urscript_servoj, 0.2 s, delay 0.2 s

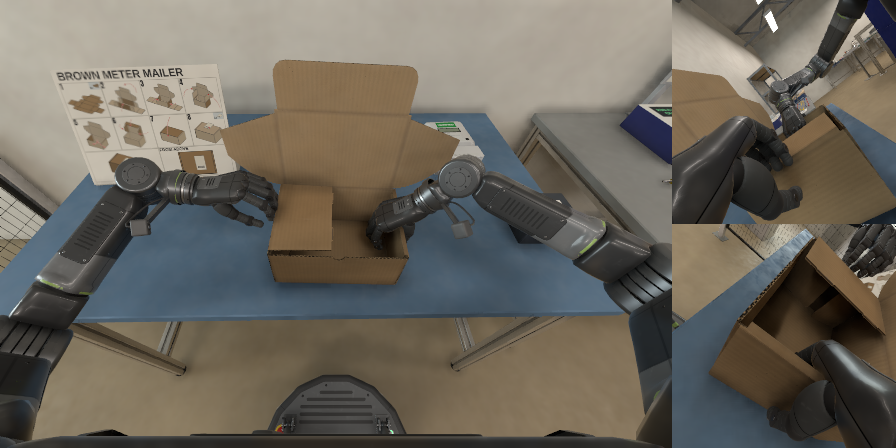R joints 60 45 -66 101 93 -66 -44, 424 -119 898, 2 -2 -100, 1 100 -2, 26, tips 15 26 124, 21 67 125, 4 67 125, -13 68 122, -28 70 109. L joints 34 45 -26 95 122 -72 -67, 423 149 993, 1 -63 -77, -1 77 -63, 24, tips 15 -22 124, 21 -60 122, 4 -62 121, -12 -67 120, -27 -74 109. Torso joints 317. Base. Head 0 50. Camera 77 6 1403, 63 0 -78, 0 -100 0
servoj([1.0506, 0.7941, -1.1572, 1.7593, 1.6204, -1.1582, -0.7707]) # right
rq_move(185) # right
set_thumb([0.015, 0.026, 0.124]) # right
set_index([0.021, 0.067, 0.125]) # right
set_middle([0.004, 0.067, 0.125]) # right
set_ring([-0.013, 0.068, 0.122]) # right
set_little([-0.028, 0.070, 0.109]) # right
servoj([0.5897, 0.7841, -0.4493, 1.6668, 2.1333, -1.2595, -1.1777]) # left
rq_move(191) # left
set_thumb([0.015, -0.022, 0.124]) # left
set_index([0.021, -0.060, 0.122]) # left
set_middle([0.004, -0.062, 0.121]) # left
set_ring([-0.012, -0.067, 0.120]) # left
set_little([-0.027, -0.074, 0.109]) # left
set_torso([0.317])
set_base([0.000, 0.000, 0.0000])
set_head([0.0010, 0.8711])

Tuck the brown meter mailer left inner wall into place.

servoj([1.0504, 0.7741, -1.1708, 1.7423, 1.6191, -1.1713, -0.7613]) # right
rq_move(188) # right
set_thumb([0.016, 0.027, 0.124]) # right
set_index([0.021, 0.068, 0.125]) # right
servoj([0.7741, 0.7876, -0.6448, 1.7557, 1.8489, -1.2851, -0.9300]) # left
rq_move(151) # left
set_thumb([0.015, -0.021, 0.124]) # left
set_index([0.021, -0.076, 0.126]) # left
set_middle([0.004, -0.075, 0.126]) # left
set_ring([-0.012, -0.073, 0.122]) # left
set_base([0.000, -0.001, -0.0024])
